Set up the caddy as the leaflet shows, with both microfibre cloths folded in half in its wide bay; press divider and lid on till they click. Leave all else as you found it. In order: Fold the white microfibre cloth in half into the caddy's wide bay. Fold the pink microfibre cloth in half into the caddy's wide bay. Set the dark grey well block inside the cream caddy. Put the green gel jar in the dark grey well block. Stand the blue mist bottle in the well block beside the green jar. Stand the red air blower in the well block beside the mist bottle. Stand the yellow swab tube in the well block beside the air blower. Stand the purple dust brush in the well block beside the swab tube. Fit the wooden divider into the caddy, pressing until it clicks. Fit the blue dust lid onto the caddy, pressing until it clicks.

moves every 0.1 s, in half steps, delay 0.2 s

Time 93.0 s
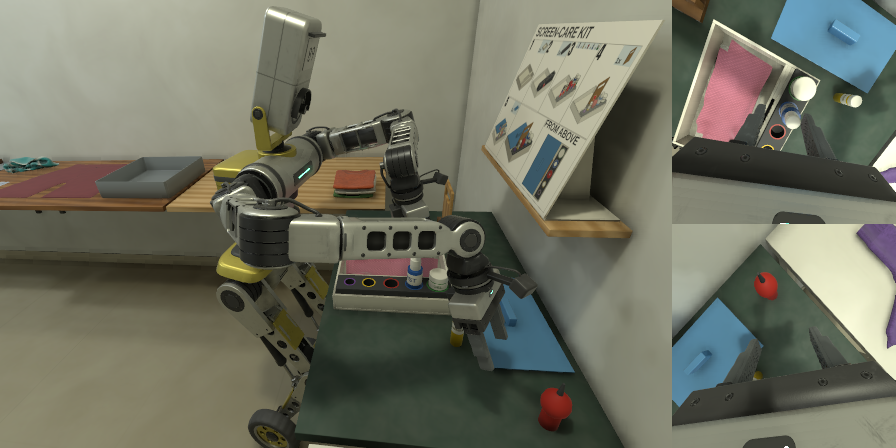C529 R567627350534590473439499421068e476567355 L548618423524597503512500401051e544565491

R537508484490498485500 L538494595501504510500
R517506491 L537498597501504510500
R504502498498500496500 L535498596499504511500
L535498596499504511500e502506598
L537498597501504510500
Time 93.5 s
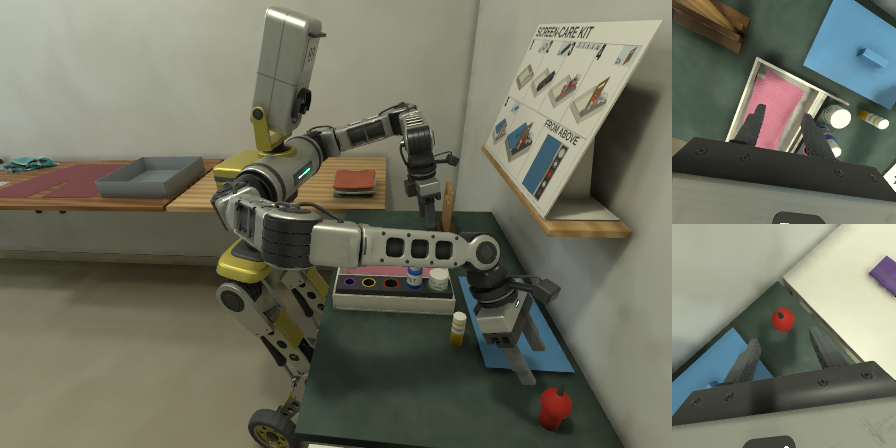C529 R579629345545582465439500420068e483570358 L559616452515599501508499400051e553567523

L538496595501504510500
L538494595501502510500
L537496597501502510500
L535496596500504509500
L535496593501504507500
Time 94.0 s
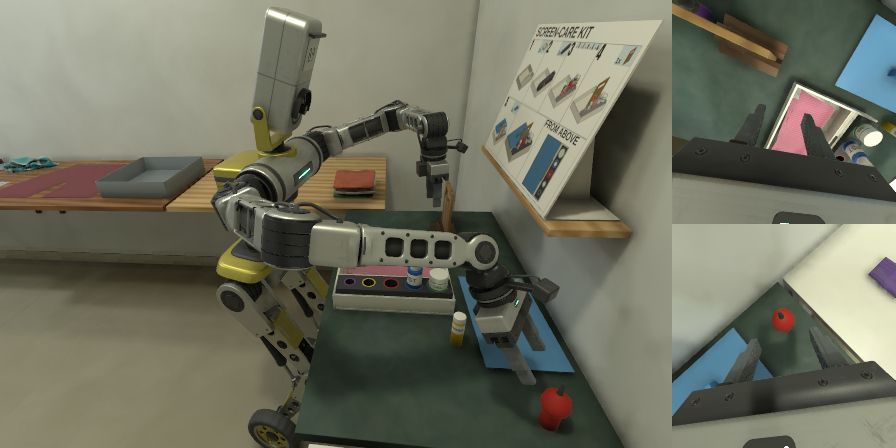C529 R579629345545582465439500420068e483570358 L568615475506600500505500400051e551569543

L533494588501502507500
L525494565502502505500
L516494541e488496521
R501502498 L506496517502500501500
L502498505
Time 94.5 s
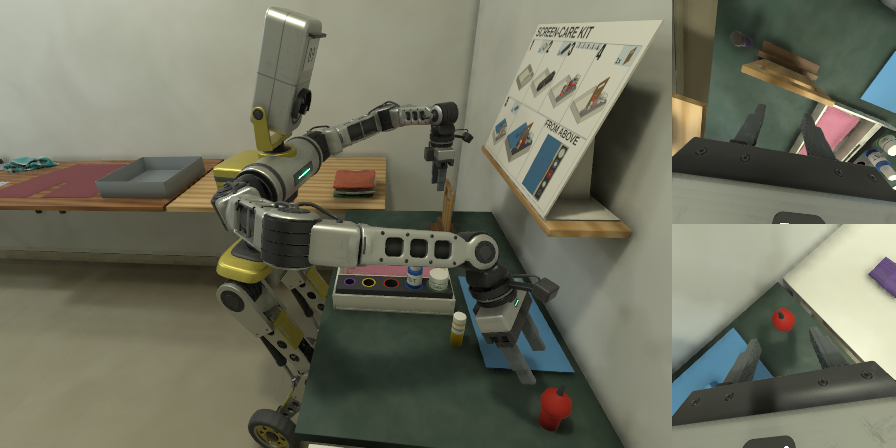C529 R579629345545582465439500420068e483570358 L577613498500600500502500400051e545572561

hold
hold
R505508496
R512522491
R523540483
R532552477
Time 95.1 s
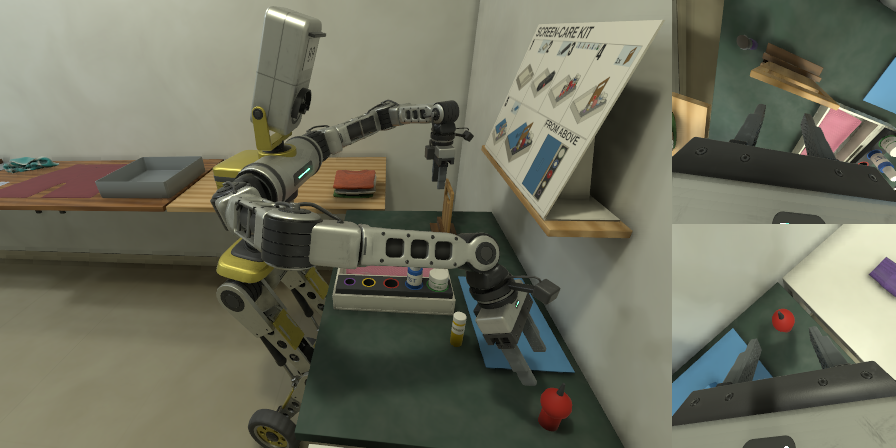C529 R579630344546582465439500420068e484571358 L577613498500600500502500400051e544572561

R533556475
R531552478501502498500
R524540482
R517528487
R508514493
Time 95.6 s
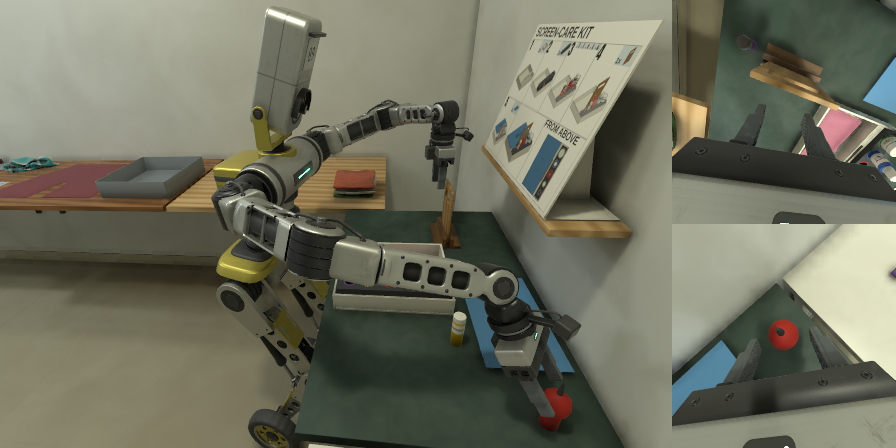C529 R587643339545582465439500421068e492580363 L577613498500600500502500400051e544572561

R504504498
hold
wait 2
R500500500500500500463
hold
hold
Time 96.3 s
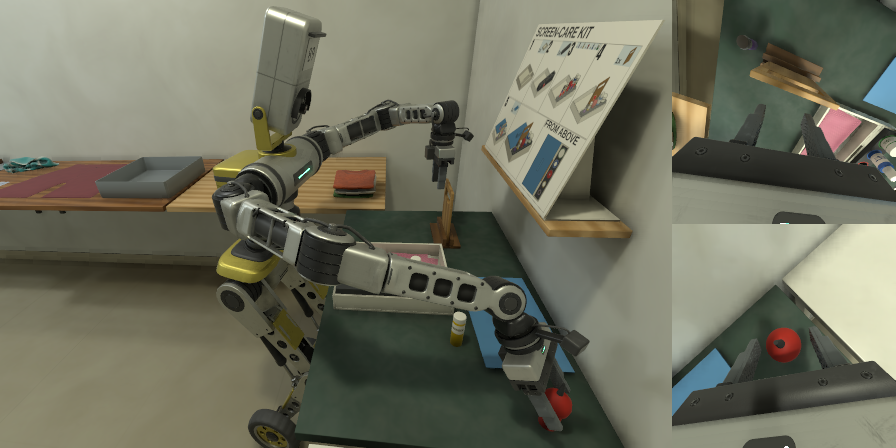C529 R589647337546582465439500421068e495583365 L577613498500600500502500400051e544572561

hold
R500494500
R500484500
R493474508
R480472523
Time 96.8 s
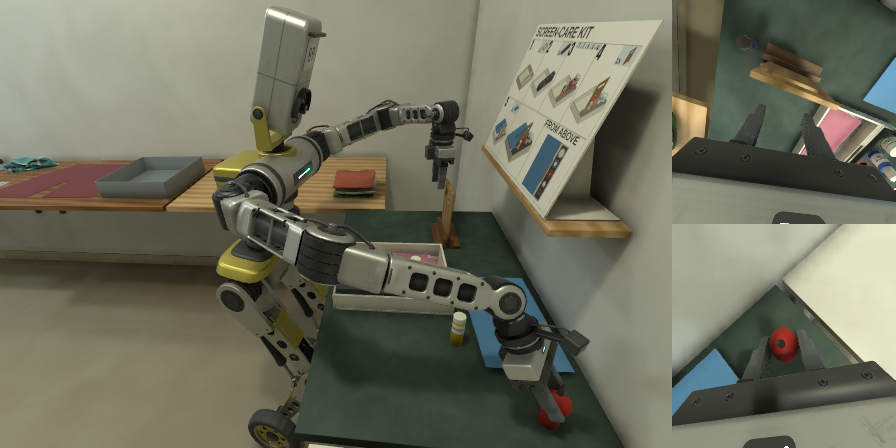C529 R589646337545582465439500421035e495583365 L577613498500600500502500400051e544572561

R460470542500500500497
R442464561500500500497
R432462572e447448472
R429462577
R429466577
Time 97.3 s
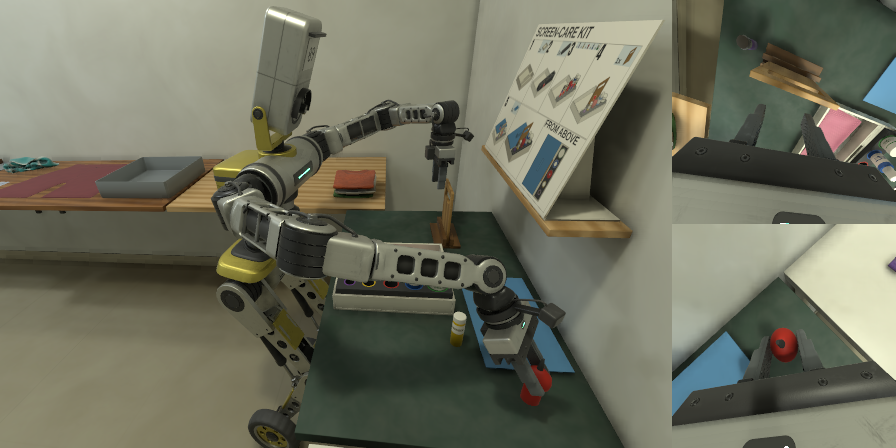C529 R579637348546582465439500421034e484572358 L577613498500600500502500400051e544572561

R429468577
R428470579
R427470580501500503500
R426472578
R424474577e481474501
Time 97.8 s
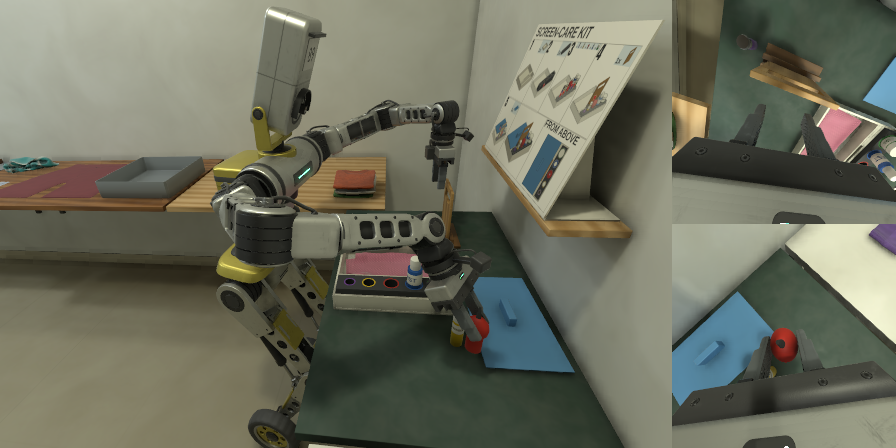C529 R562629366546581465439500421034e474566354 L577613498500600500502500400051e544572561

R426474578e490472506
R430476582e504470514
R438482589
R446490596
R457498600
